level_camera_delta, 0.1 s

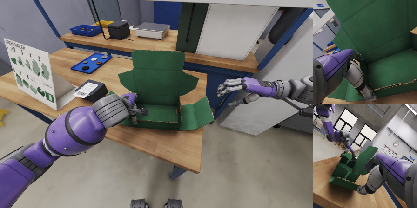R 282 312 288, -55 82 18, -77 -58 28, 57, tips 15 11 124, 21 83 125, 4 83 125, -13 83 122. L -98 395 293, 8 99 14, 12 13 -98, 96, tips 15 16 121, 21 -111 121, 4 -115 121, -12 -106 121. Base. Head 0 50. Camera 477, 0 77 64, 100 0 0

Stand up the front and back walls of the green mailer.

R506501503502497501499t500500500i500500500m500499500r500500500 L499504501497500500500t500499501i500501500m499504502r500499500 B500500500
